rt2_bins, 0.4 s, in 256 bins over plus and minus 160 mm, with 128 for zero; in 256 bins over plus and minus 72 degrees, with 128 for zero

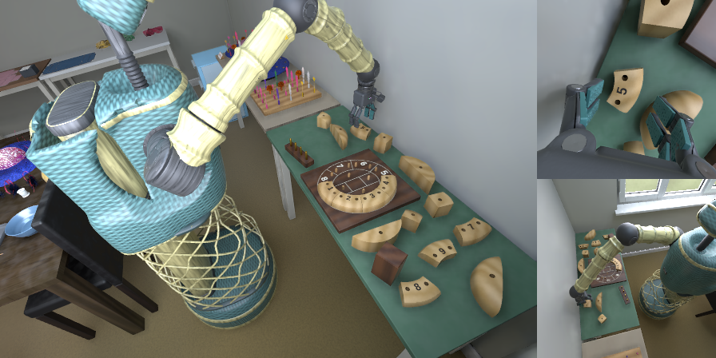R 848 53 81, -1 0 -100, -98 -21 0, 80. Base. Camera 197 -810 803, 14 69 -71, 93 -33 -15

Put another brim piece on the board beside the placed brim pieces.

0 128 126 124 128 128 128 72 128 128 128
